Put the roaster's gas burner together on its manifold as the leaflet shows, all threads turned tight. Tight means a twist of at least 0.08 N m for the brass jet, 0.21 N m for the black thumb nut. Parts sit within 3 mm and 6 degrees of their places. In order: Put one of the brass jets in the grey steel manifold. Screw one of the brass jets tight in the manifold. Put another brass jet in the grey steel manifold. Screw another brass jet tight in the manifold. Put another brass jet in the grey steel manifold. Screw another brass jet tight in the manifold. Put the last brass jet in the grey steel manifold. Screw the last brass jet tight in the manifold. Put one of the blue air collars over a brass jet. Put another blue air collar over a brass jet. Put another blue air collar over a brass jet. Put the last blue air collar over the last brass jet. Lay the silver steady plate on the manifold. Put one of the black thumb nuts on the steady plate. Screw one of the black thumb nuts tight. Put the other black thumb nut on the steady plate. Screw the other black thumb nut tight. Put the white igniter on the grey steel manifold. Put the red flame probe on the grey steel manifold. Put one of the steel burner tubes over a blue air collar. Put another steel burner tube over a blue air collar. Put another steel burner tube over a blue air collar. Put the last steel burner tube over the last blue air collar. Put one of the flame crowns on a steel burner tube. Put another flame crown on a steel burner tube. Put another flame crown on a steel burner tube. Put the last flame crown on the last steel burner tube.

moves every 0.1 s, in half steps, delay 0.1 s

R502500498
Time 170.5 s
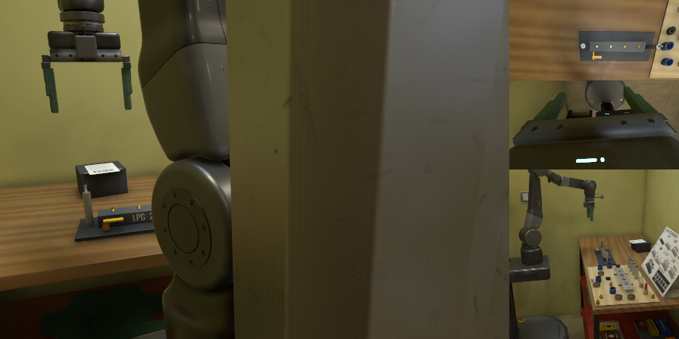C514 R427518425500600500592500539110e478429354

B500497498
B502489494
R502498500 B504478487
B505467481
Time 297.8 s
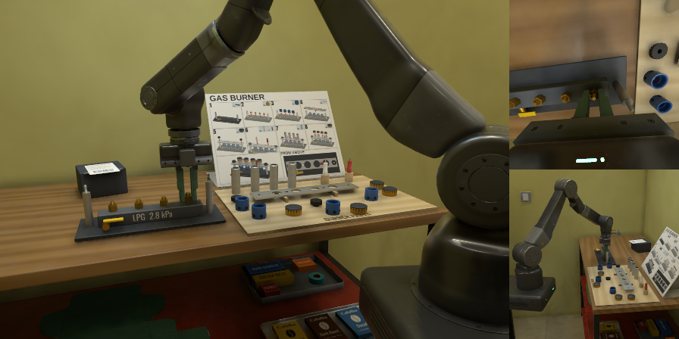C514 R462573459500600500598500518015e514456409

R503500499500598500500
R503500499500598500500
R503500499500598500500
R503500499500598500500
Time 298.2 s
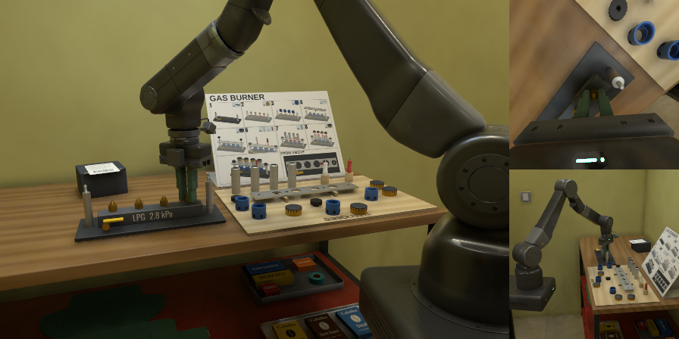C514 R461573459500600500584500446015e514456409

R503500499500598500500
R503500499500598500500
R503500499500598500500
R503500499500598500500
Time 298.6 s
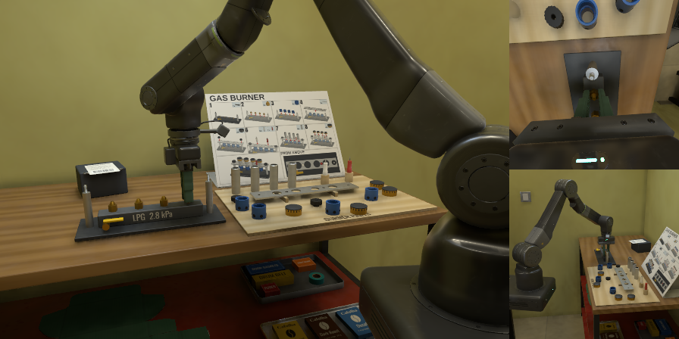C514 R461573459500600500525500403015e514456409

R503500499500590500512
R503500499500556500500
hold
hold
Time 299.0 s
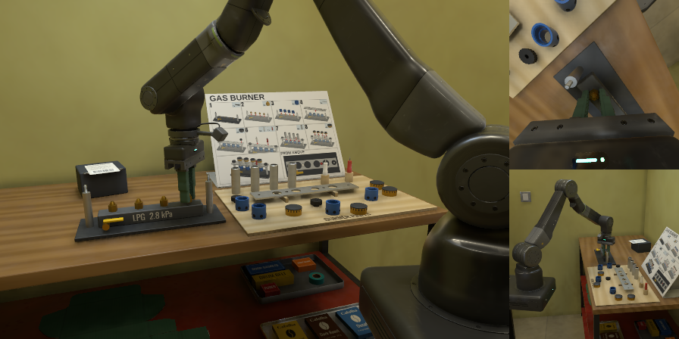C514 R461573460500600500473500404027e514456410

R501498498500492500500
R501496498500456500500
R503498499500416500500
R503498499502398501500
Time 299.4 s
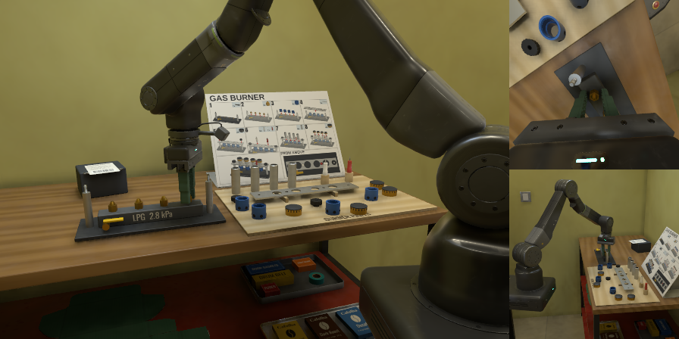C514 R462573460500600500496500400027e514456410

R503498499500394500500
R501498498500394500500
R501498498500394500500
R501498498500394500500
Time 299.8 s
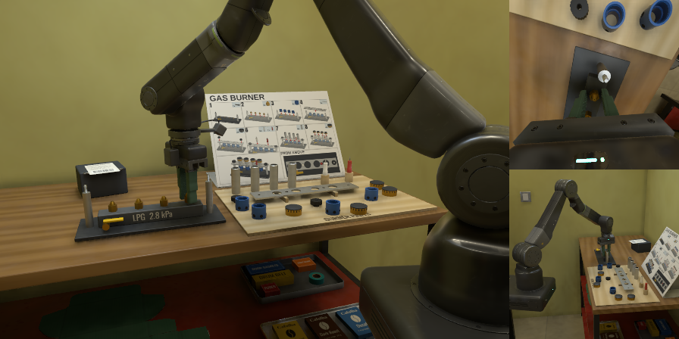C514 R462573460500600500569500428027e514456409

R503498499500396500500
R503498499500396500500
R503498499500394500500
R501498498500394500500
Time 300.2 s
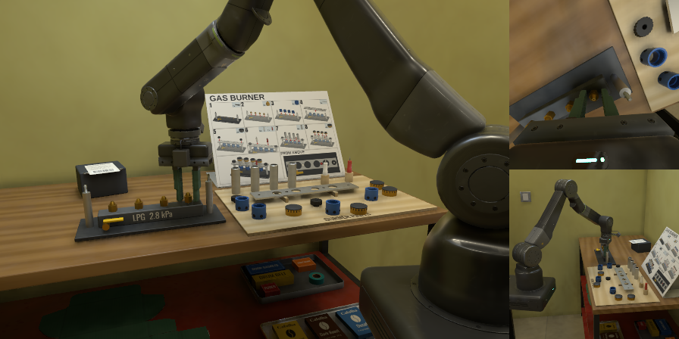C514 R462573460500600500600500499027e514456409

R501498498500394500500
R501498498500394500500
R503498499500394500500
R503498499500396500500
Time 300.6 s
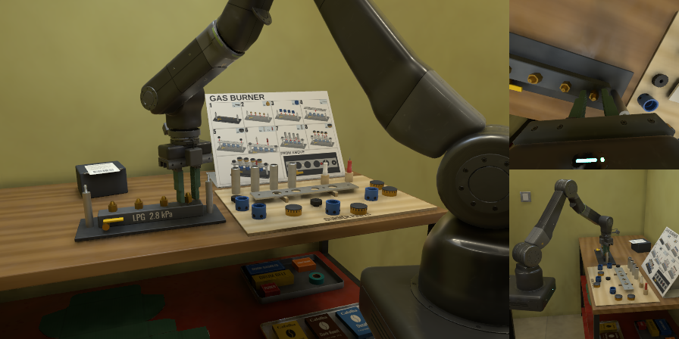C514 R462573460500600500569500572027e514456409

R501498498500396500500
R501498498500394500500
R501498498500394500500
R503498499500394500500
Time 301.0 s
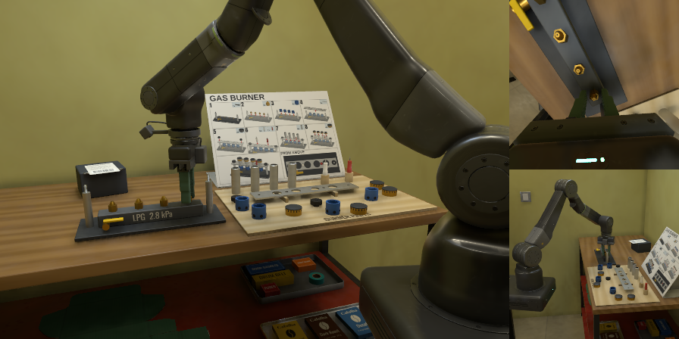C514 R462573460500600500496500600027e514456409

R503498499500394500500
R503498499500396500500
R501498498500396500500
R501498498502394501500
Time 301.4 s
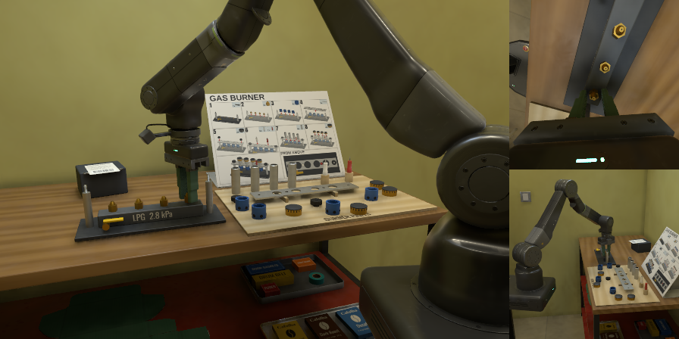C514 R462572460500600500419500559027e514456410

R501498498502394501500
R504498498500394500500
R503498499500402500500
R501498498500440500500
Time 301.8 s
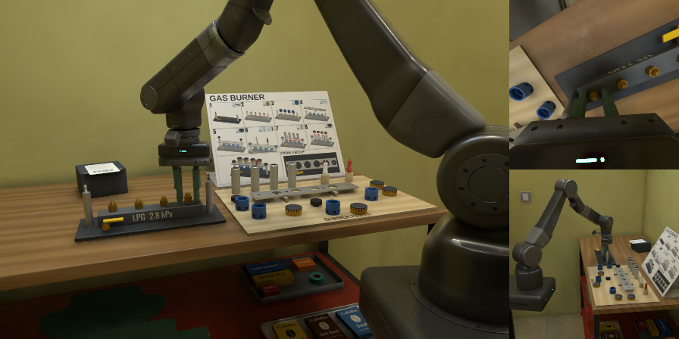C514 R462572460500600500400500493027e514456409

R501498498500480500500
hold
R503498499500500500482
hold
hold
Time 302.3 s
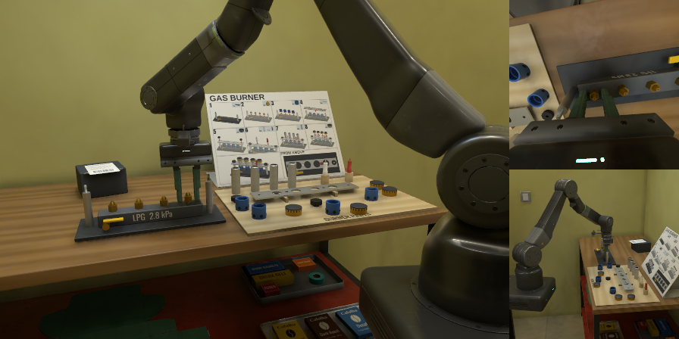C514 R462572460500600500403500476027e514456409

hold
hold
hold
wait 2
R503498499500544500500
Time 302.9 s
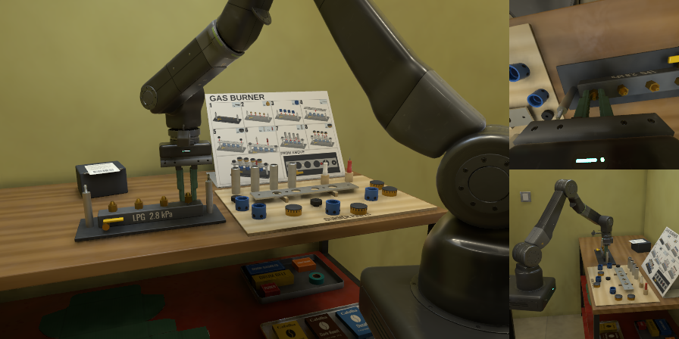C514 R462572460500600500403500476015e514456409

R503498499500590500500
R503500499500604500500
R503500499500604500500
R503498499500606500500
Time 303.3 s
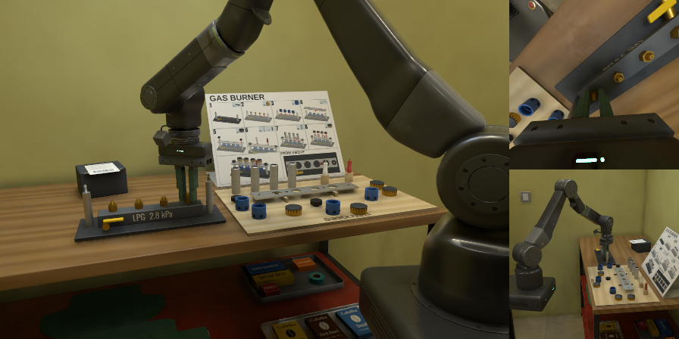C514 R462572460500600500407500538015e514456409

R503498499500606500500
R503498499500606500500
R503498499500606500500
R503498499500606500500
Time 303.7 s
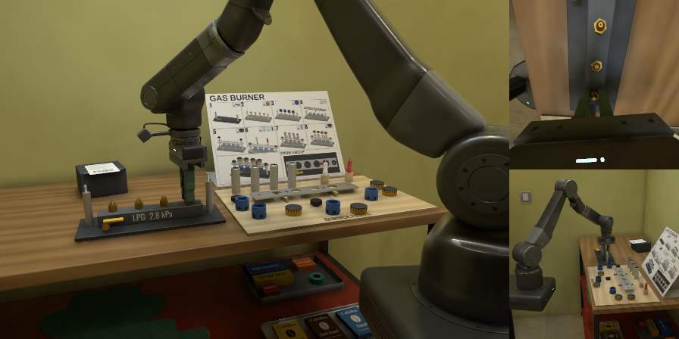C514 R462572460500600500463500593015e514456409

R503498499501606498500
R503498499501604498500
R503498499500604500500
R503500499500606500500
